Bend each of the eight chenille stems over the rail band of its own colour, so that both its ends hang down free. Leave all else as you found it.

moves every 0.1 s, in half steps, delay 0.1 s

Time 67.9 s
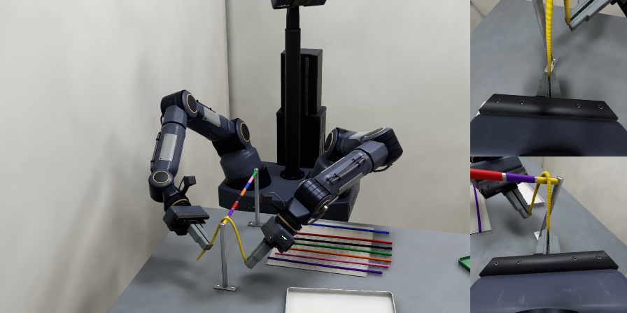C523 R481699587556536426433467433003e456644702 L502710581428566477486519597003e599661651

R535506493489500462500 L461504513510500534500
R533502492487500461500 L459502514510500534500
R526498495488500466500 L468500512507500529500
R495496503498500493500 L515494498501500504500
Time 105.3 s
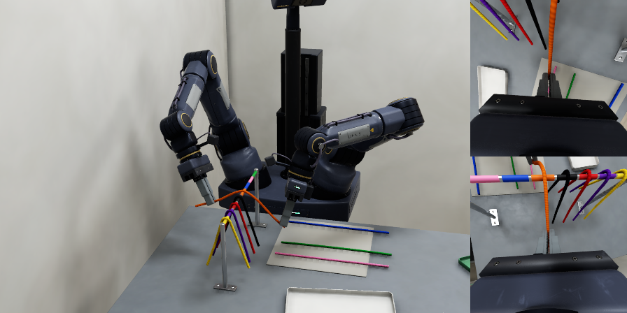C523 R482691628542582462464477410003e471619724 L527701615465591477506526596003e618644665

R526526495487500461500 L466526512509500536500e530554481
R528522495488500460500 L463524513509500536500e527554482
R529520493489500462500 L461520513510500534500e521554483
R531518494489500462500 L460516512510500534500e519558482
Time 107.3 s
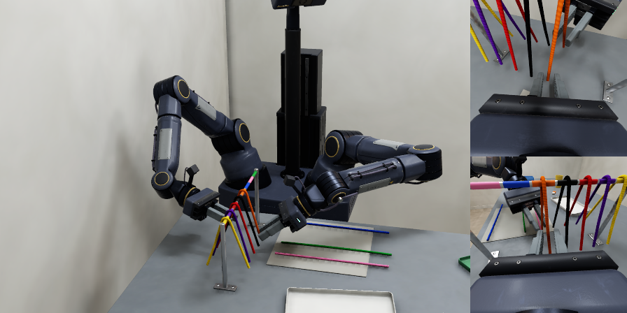C523 R496700624583525450451490414021e450636714 L512710619417555492495508600021e632677658

hold
hold
R482490514502500509500 L532488504498502485500
R462482525506498518500 L562480508498504470500
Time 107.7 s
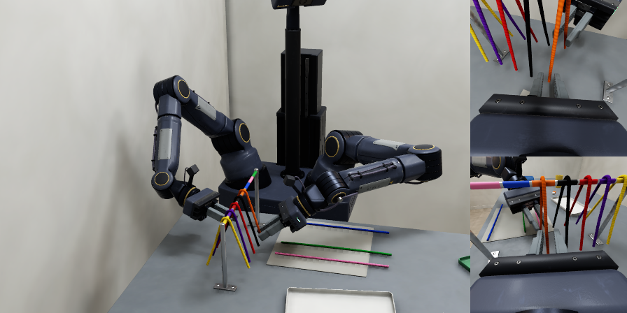C523 R496701624583525450451490414021e450636714 L512710619417555492495508600021e632676658

R454476531506500524500 L579474513495506464500e515432531
R458480526506500524500 L577480514497506464500e511442530
R463482521505500526500 L579480513498504462500e506438533
R471484517505500526500 L575482514498504462500e500438531
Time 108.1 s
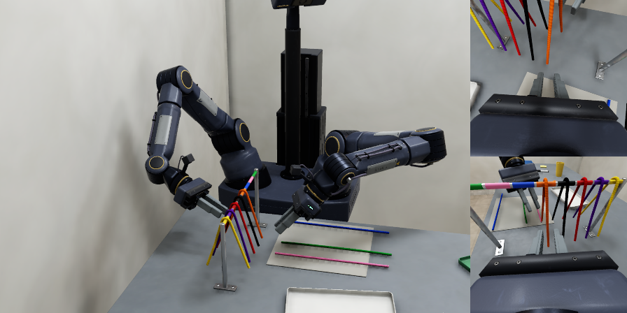C523 R488697629578539451452486413021e452629721 L527706621431572493501511599021e635664664

R478482513505500526500 L574484516498504462500e498444531
R481484509505500526524 L578488517498504462500e498448531
R481484509505500526500 L582490520498504462500e499450535
R483480510505500526500 L586490521498506460500e500452537
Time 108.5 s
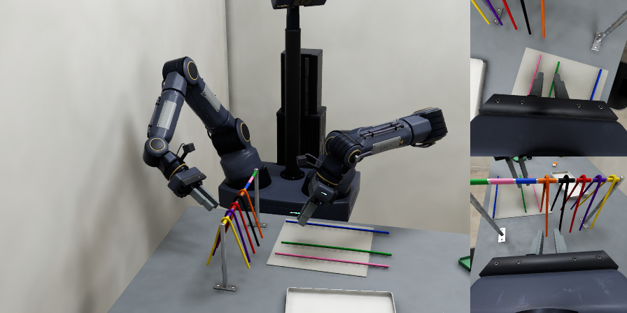C523 R483694631569555453456481412021e457623726 L543703624453588492506512599021e636652671

R482476514507502527500 L591494524498506460500e502456540
R479472515507502527500 L597496524498506462500e505460543
R478468519508500525500 L600500527498506462500e509464546
R476464520510500525500 L604504528498508462500e509464550
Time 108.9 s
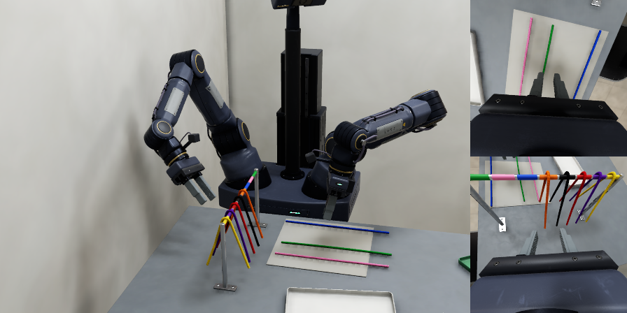C523 R479689634557569455459477412045e462619731 L561702628478597492513512598021e637642680

R472456526510500525500 L610508529496508462500e510464556
R469450529512500524500 L610512531496508462500e507466558
R467446531512500524500 L607518533498508462500e505470553
R468446529512500524500 L600528529497508464500e501476542
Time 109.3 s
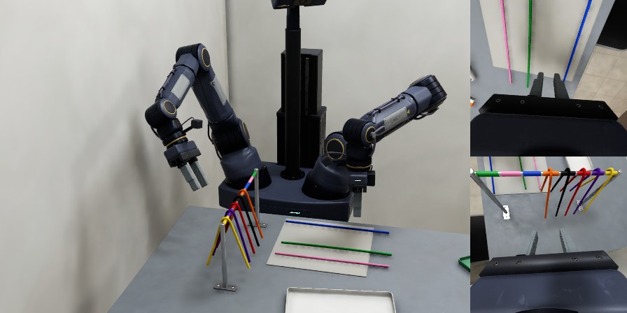C523 R473681639544581461463477410045e467615735 L584704633503599489522510597021e639635692

R468446527510498525500 L588542526497506464500e500486525
R471452523508498523500 L567548520498506468500
R481472516 L536532512499504481500
R494488509503500505500 L513512506
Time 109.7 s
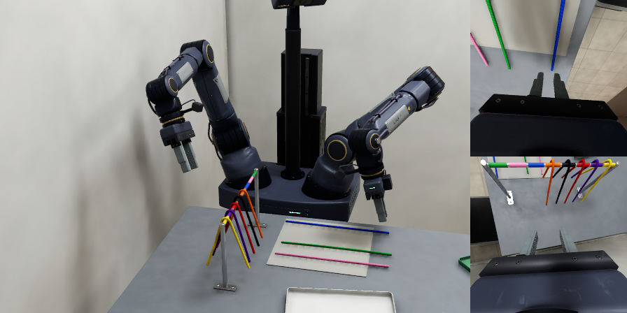C523 R467670644529590468468477408045e469613738 L602712638527595487528505596021e639631698

hold
hold
L499522502
R500500500 L499542502
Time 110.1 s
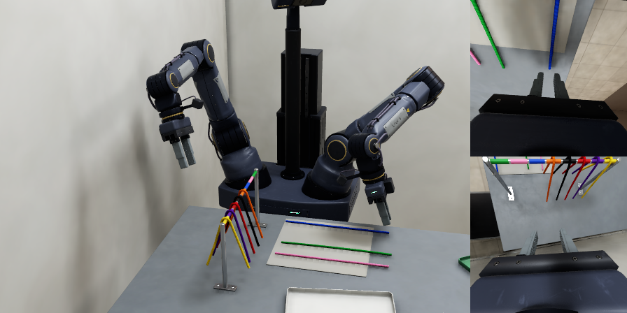C523 R466669645527591469468478408045e470613739 L604714638530594486529505596021e639631698

R500500500 L499544502
L499530502500500500479
L499516502
Le506510493
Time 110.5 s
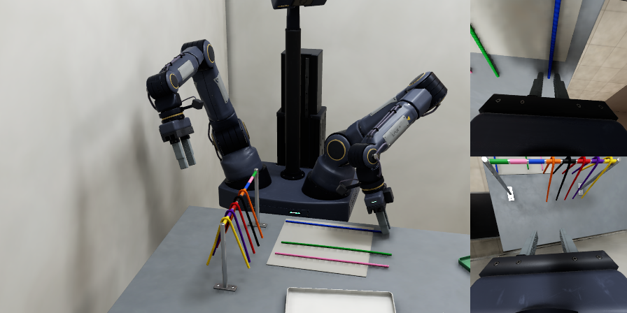C523 R466669644527591469468478408045e470613738 L604722638530594486529505596021e640635693

hold
hold
hold
hold
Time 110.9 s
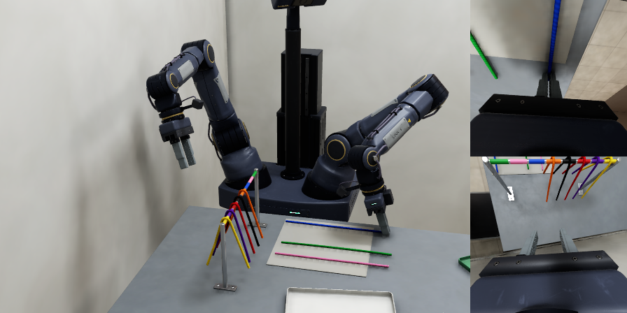C523 R466669644527591469468478408045e470613739 L604722638530594486529505596003e641636693

hold
hold
L491464495498500516500
L478430488494498530500e508474556
L467404485492496537500e507476560
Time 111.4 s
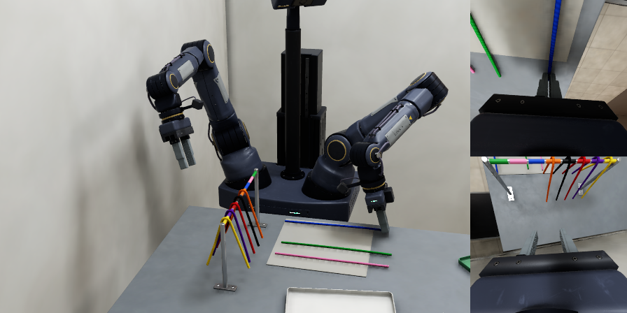C523 R466669644527591469468478408045e470613739 L602718637523596485528508596003e641635695

L455402482493496535500e506486541
R502500501 L442400478492496531500e496488522
R504500501499500502500 L431408478491496525500e490490499
R506502500501500504500 L417418476491496518500e478490480
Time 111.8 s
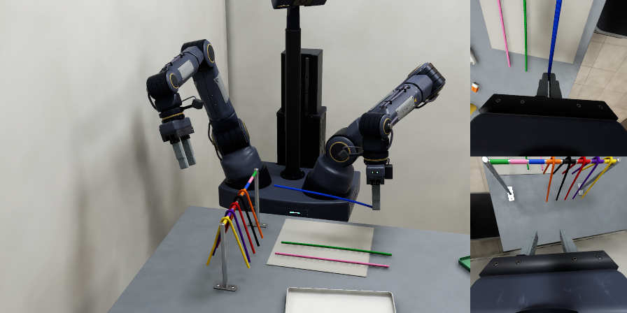C523 R466669644527591469468478408045e470613738 L592698633501598480522519596003e642631704

R511502499500500506500 L408434473491496512500e467488462
R516504496502500509500 L398446473490496506500e455490444
R516504496501500511500 L398460473492498500500e452498431
R520506495503500511500 L395470474491498495500e443508419
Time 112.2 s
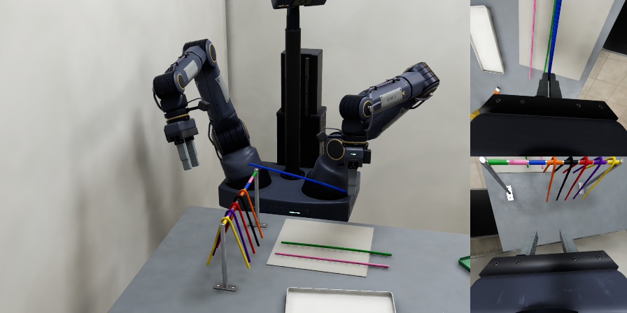C523 R469670643523593470469477408045e471613738 L573685628494597474518526595003e635628697

R522508494505500514500 L393476476491498494500e434514414
R529510491506500518500 L396486479492500492500e427516418
R536514491505500520500 L399494483492500490500e421516425
R543518487507500527500 L411508493492500490500e421516438
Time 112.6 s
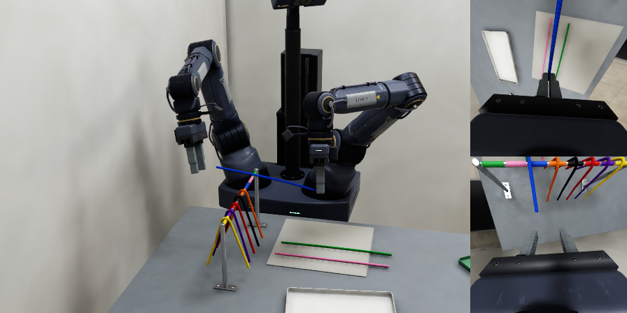C523 R474672641512596473472477407045e475613736 L551681622500595470519530594003e622631680

R543518487509500529460 L427518501494500490500e434514453
R534512488506500522460 L458518503e458510472
R516506496501500511460 L484508504499500498500e485506488
hold
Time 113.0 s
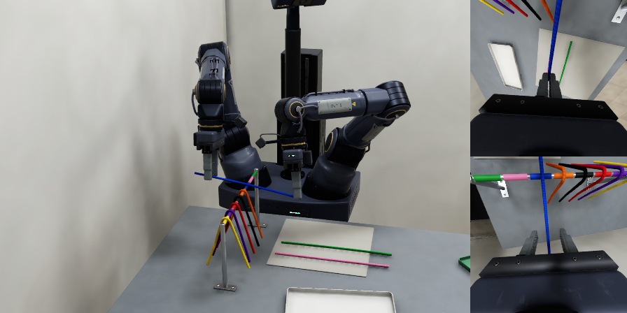C523 R481675638496597478475478406044e483613730 L539685622506594467520531593003e608633670

R501498502500500500463
R499498502
hold
hold
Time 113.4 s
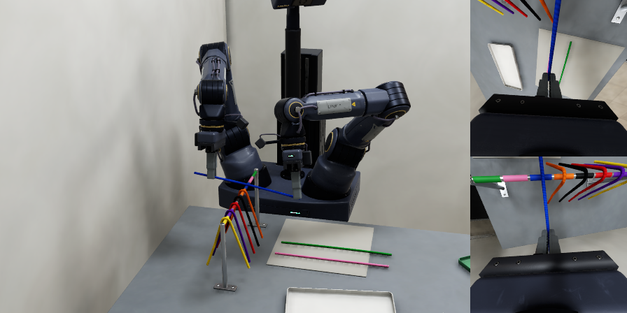C523 R481675638495597478476477406003e484613730 L539685622506594467520531593003e608634670

hold
R499516502496500484500 L495518503503500513500
R499532502492500469500 L489538503507500527500
R501540502487500461500 L484546506510500534500
R506540502487500461500 L481542507509500536500
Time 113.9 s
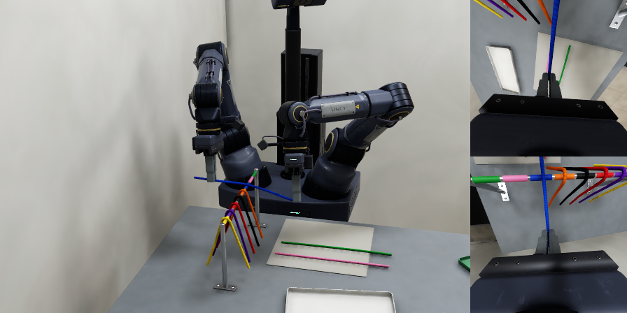C523 R481679638505597475473478406003e481613731 L538689622498595469517531593003e612635670

R508538500487500461500 L479540509509500536500e544532491
R511538499490500460500 L477540510509502536500e540538488
R515534498490500460500 L473538509510502534500e537540487
R518532496487500461500 L470534511510500534500e533542486
